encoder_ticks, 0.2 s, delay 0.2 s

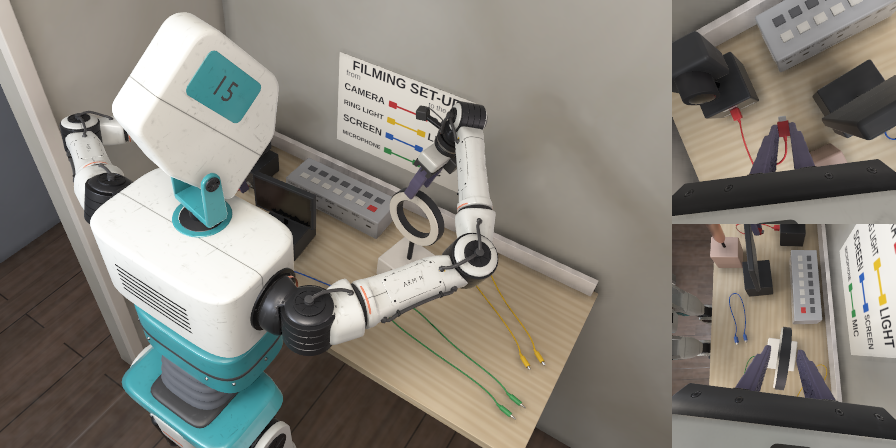R joints 90 34 -66 70 -85 98 -42, 574 -175 1104, 6 33 -94, 98 -18 0, 48. L joints 69 65 -79 105 -108 71 23, 496 329 898, 25 -4 -97, -31 -95 -4, 20. Torso joints 406. Base. Camera -405 -581 2049, 58 38 -72, 56 -82 2
3067,2440,1296,2850,1085,3158,1572,48,2834,2791,1146,3245,815,2861,2310,20,406,0,0,2048

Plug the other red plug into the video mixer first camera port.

3067,2440,1296,2850,1085,3158,1572,48,2886,2627,1141,3076,815,2928,2388,11,406,0,0,2048
